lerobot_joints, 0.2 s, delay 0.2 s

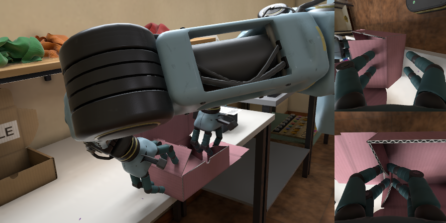R joints 97 21 -120 103 82 -62 -2, 440 -52 43, 14 -1 -99, 6 100 -1, 0, tips 18 -13 129, 19 0 128, -19 7 130, -19 -6 130. L joints 91 64 -118 102 136 -46 -86, 430 168 75, -4 -71 -71, 4 71 -71, 59, tips 18 38 131, 19 -37 131, -19 -39 131, -19 37 131. Torso joints 696. Base. Camera 8 653 428, 60 -74 -30, -79 -62 -5
{"right_j1.pos": 97.3, "right_j2.pos": 20.6, "right_j3.pos": -119.9, "right_j4.pos": 102.8, "right_j5.pos": 81.9, "right_j6.pos": -61.6, "right_j7.pos": -2.0, "right_grip.pos": 0, "right_thumb_x.pos": 17.6, "right_thumb_y.pos": -12.7, "right_thumb_z.pos": 128.7, "right_index_x.pos": 18.6, "right_index_y.pos": -0.4, "right_index_z.pos": 127.6, "right_middle_x.pos": -18.6, "right_middle_y.pos": 6.6, "right_middle_z.pos": 130.0, "right_ring_x.pos": -18.6, "right_ring_y.pos": -6.3, "right_ring_z.pos": 130.5, "left_j1.pos": 90.5, "left_j2.pos": 64.0, "left_j3.pos": -118.3, "left_j4.pos": 102.0, "left_j5.pos": 136.5, "left_j6.pos": -46.1, "left_j7.pos": -86.3, "left_grip.pos": 53, "left_thumb_x.pos": 18.4, "left_thumb_y.pos": 37.9, "left_thumb_z.pos": 130.9, "left_index_x.pos": 18.6, "left_index_y.pos": -37.1, "left_index_z.pos": 131.2, "left_middle_x.pos": -18.6, "left_middle_y.pos": -38.6, "left_middle_z.pos": 131.1, "left_ring_x.pos": -18.6, "left_ring_y.pos": 37.3, "left_ring_z.pos": 131.3, "t1.pos": 696.5, "forward.pos": 0.0, "left.pos": 0.0, "turn_left.pos": 0.0}

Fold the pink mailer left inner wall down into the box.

{"right_j1.pos": 96.7, "right_j2.pos": 20.5, "right_j3.pos": -120.3, "right_j4.pos": 102.3, "right_j5.pos": 81.5, "right_j6.pos": -61.1, "right_j7.pos": -2.2, "right_grip.pos": 0, "right_thumb_x.pos": 18.6, "right_thumb_y.pos": 9.6, "right_thumb_z.pos": 116.8, "right_index_x.pos": 18.6, "right_index_y.pos": -29.7, "right_index_z.pos": 102.8, "right_middle_x.pos": -18.6, "right_middle_y.pos": -28.4, "right_middle_z.pos": 102.0, "right_ring_x.pos": -18.6, "right_ring_y.pos": 31.0, "right_ring_z.pos": 100.6, "left_j1.pos": 98.0, "left_j2.pos": 56.5, "left_j3.pos": -124.3, "left_j4.pos": 107.3, "left_j5.pos": 122.1, "left_j6.pos": -40.8, "left_j7.pos": -66.6, "left_grip.pos": 26, "left_thumb_x.pos": 18.4, "left_thumb_y.pos": 21.8, "left_thumb_z.pos": 128.4, "left_index_x.pos": 18.6, "left_index_y.pos": -13.8, "left_index_z.pos": 126.1, "left_middle_x.pos": -18.6, "left_middle_y.pos": -14.2, "left_middle_z.pos": 126.3, "left_ring_x.pos": -18.6, "left_ring_y.pos": 14.1, "left_ring_z.pos": 126.2, "t1.pos": 694.9, "forward.pos": 0.0, "left.pos": 0.0, "turn_left.pos": 0.0}
